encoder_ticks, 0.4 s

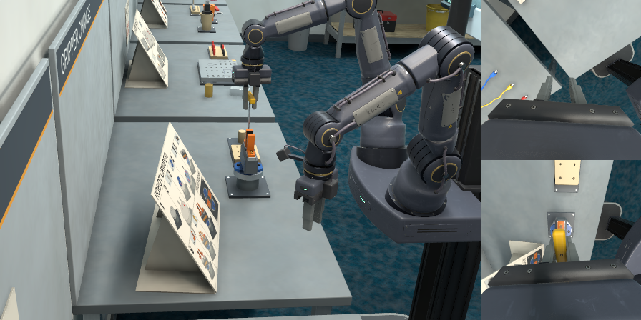R joints -42 31 -47 87 2 70 83, 484 -196 265, 0 0 -100, -99 -10 0, 17. L joints 7 14 -14 100 -17 60 -55, 409 382 205, 0 -1 -100, -68 -74 1, 32. Torso joints 579. Base. Camera 734 1536 921, -12 -89 -43, -99 11 5
1567,2399,1515,3039,2070,2850,2995,17,2132,2213,1891,3182,1851,2734,1418,32,579,0,0,2048

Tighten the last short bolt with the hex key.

1488,2459,1364,3043,2180,2852,3545,0,2132,2213,1891,3182,1852,2735,1418,32,579,0,0,2048
